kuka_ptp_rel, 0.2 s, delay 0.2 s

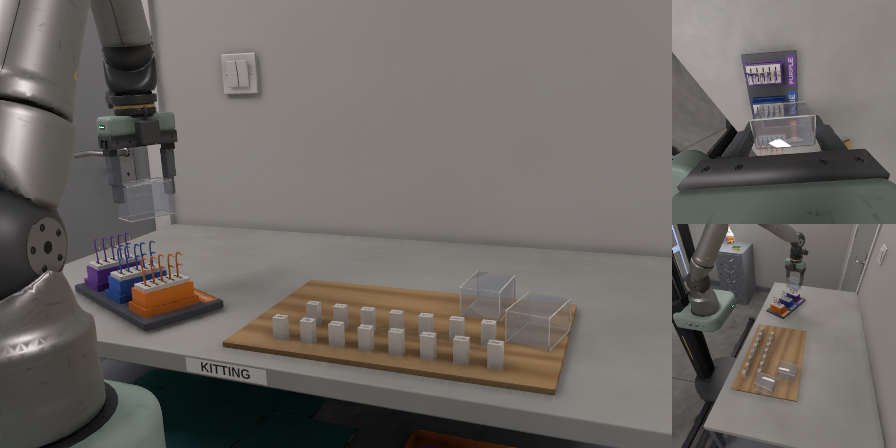R joints -10 25 22 98 -11 59 -31, 499 229 173, 0 0 -100, 92 -40 0, 77. Torso joints 521. Base. Camera -342 -499 359, 88 41 -23, 41 -91 -5

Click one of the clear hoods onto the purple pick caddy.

PTP_REL {A1 -2.36, A2 1.83, A3 0.01, A4 -1.32, A5 -0.78, A6 -0.35, A7 2.52}
GRIP(73.7)
